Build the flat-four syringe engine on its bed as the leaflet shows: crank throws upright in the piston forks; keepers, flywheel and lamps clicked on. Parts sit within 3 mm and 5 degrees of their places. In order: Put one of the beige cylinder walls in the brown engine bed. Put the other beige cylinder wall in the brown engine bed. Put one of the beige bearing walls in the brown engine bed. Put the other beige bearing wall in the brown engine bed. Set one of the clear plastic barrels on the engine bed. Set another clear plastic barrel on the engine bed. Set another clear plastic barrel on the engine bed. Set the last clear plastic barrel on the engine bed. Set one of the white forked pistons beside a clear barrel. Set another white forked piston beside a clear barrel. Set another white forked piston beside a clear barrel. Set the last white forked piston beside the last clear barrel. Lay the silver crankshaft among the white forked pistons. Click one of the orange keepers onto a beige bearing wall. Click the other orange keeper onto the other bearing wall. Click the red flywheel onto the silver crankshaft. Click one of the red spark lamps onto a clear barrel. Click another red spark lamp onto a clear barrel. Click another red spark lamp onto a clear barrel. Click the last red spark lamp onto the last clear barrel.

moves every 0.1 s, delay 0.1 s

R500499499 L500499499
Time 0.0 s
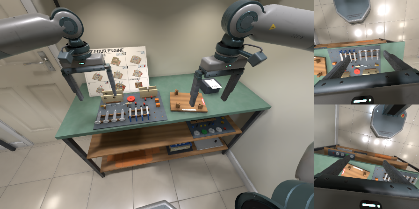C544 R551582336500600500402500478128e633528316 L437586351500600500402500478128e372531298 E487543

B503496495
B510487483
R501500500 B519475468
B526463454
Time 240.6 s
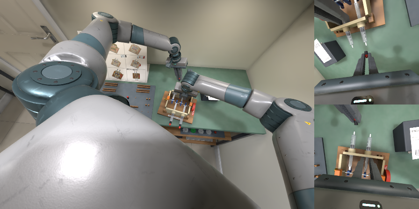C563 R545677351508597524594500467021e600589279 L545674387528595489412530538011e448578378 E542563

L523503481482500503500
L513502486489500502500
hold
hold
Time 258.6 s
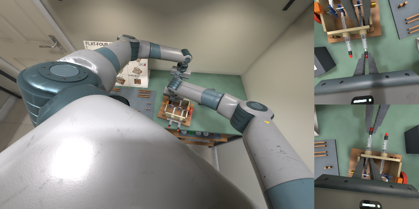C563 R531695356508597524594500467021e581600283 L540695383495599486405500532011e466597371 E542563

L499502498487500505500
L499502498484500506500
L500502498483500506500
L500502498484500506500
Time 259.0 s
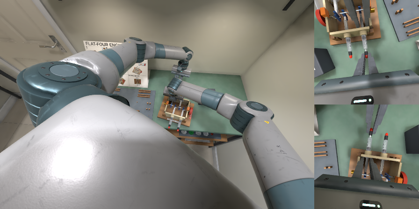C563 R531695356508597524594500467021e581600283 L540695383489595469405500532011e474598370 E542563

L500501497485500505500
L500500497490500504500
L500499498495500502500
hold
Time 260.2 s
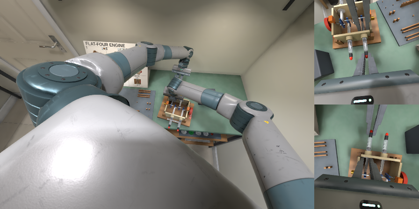C563 R531695356508597523594500467021e581600283 L539695380484588454405500532011e487600365 E542563

R505498508
hold
R504498505 L499502494497501501500
R503498501 L500502499
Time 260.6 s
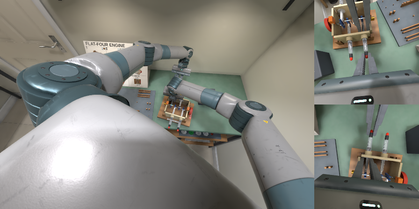C563 R530695356508597521594500467021e580600283 L539695380485588455405500532011e484600366 E542563

R502498499 L501501501
R502498497 L501500503
R500498496
hold
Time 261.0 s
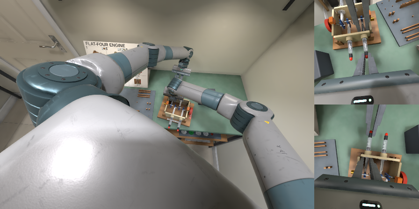C563 R531694356508597524594500467021e581600283 L539696380483586452406500533011e489601364 E542563

L501498503
hold
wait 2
L500498501
L500498499502500499510
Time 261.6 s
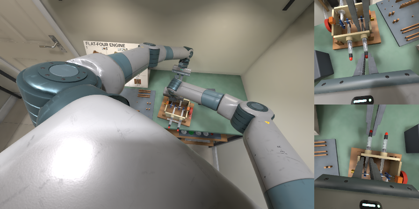C563 R531694355509597524594500467021e582600283 L539696380483586452406500533011e490601364 E542563

L499498498
hold
hold
L500496498
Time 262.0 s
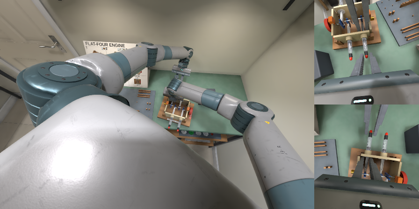C563 R530695355509597524594500467021e582600282 L539696380484587453406500533021e487601364 E542563

R500498496 L502489503
R499497494 L503480508
R499488494 L502472507e503484508
R499478494 L499466502
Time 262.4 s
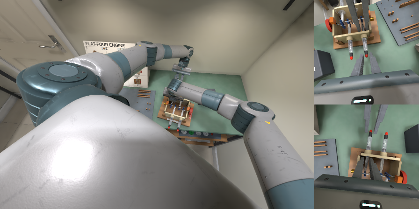C563 R530694354509597524594500467021e582600282 L539693381484587453406500533021e488599365 E542563

R500472495 L495460494
R500472494 L491456489
R503473490 L487453484
R508471484 L485455483499500501540
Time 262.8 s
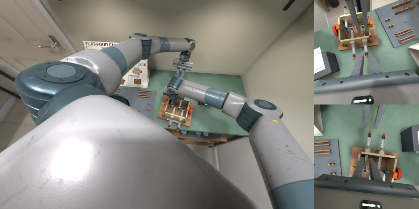C563 R530687352509597524594500467021e585596283 L538680381484587454406500533021e479593371 E542563

R514470475e529482495 L487462484499500501540
R519468468 L490471487499500501540
R522466461 L495483491499500500529
R524466456499500500540
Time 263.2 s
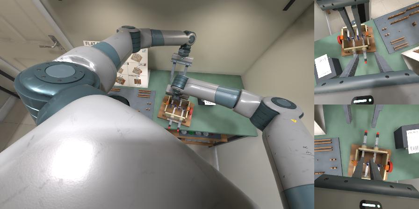C563 R534676346509596525594500467021e596590281 L534667376484587454406500533061e469588375 E542563

R524469457499500500540
R522475461499500500540 L499499498
R517481469499500500520
R513487476
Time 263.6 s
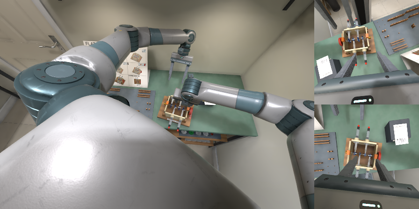C563 R542665331508596525594500467069e609584275 L533665376484587453406500533080e467587375 E542563

R507492485
hold
hold
hold
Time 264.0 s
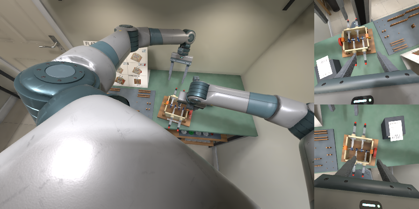C563 R545662325508597524594500467080e614583271 L533665376484587453406500533080e467587375 E542563

hold
hold
hold
hold
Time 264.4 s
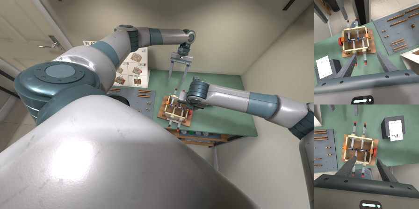C563 R545662325508597524594500467080e614583271 L533665376484587453406500533080e467587375 E542563

hold
hold
hold
hold
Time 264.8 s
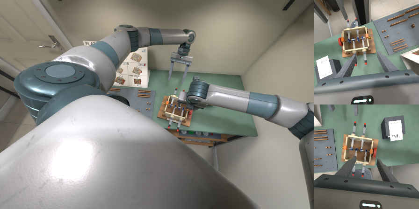C563 R545662325508597524594500467080e614583271 L533665376484587453406500533080e467587375 E542563

done
